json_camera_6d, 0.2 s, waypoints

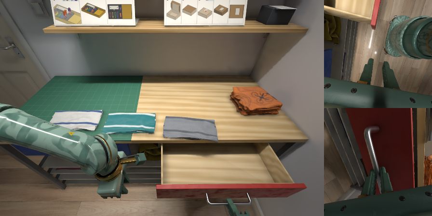R 284 403 576, 1 -25 97, -1 -97 -25, 12. L -122 255 451, 13 73 67, 0 67 -74, 22. Base. Head 0 43. Camera 1369, 0 -73 -68
{"right": {"position": [0.284, 0.403, 0.576], "rotation": [-1.000, 0.004, 0.010, -0.006, -0.969, -0.245], "gripper": 0.012}, "left": {"position": [-0.122, 0.255, 0.451], "rotation": [0.992, -0.095, -0.085, 0.002, 0.672, -0.740], "gripper": 0.022}, "base": [0.000, 0.000, 0.000], "head": [0.001, 0.750]}

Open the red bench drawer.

{"right": {"position": [0.282, 0.407, 0.568], "rotation": [-1.000, 0.003, 0.008, -0.005, -0.969, -0.249], "gripper": 0.000}, "left": {"position": [-0.122, 0.255, 0.450], "rotation": [0.992, -0.096, -0.085, 0.001, 0.673, -0.740], "gripper": 0.022}, "base": [0.000, 0.000, 0.000], "head": [0.002, 0.751]}
